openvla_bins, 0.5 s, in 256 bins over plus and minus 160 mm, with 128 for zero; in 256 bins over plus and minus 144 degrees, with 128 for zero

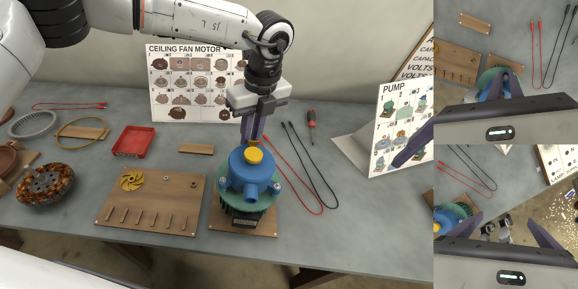R 351 60 286, 0 67 74, 70 53 -48, 128. L 86 -7 514, 0 67 74, 93 -27 24, 18. Base. Head 15 48. Camera 560, 0 -67 -74

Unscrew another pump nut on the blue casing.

128 128 128 128 128 128 255 135 130 127 128 163 167 36 128 128 128 128 128
